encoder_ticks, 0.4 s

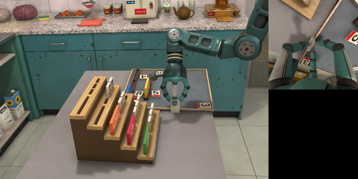R joints 2 10 89 40 -107 85, 423 54 55, 0 0 -100, 22 -98 0, 33, tips 0 -23 153, 22 13 152, -22 13 152. Torso joints 833. Base. Camera 179 1066 644, 34 -82 -46, -93 -35 -6
2075,2165,3061,2509,832,3011,33,0,-23,153,22,13,152,-22,13,152,833,0,0,2048

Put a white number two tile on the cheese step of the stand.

2071,2165,3061,2509,834,3014,19,0,-17,153,16,10,152,-16,9,152,833,0,0,2048
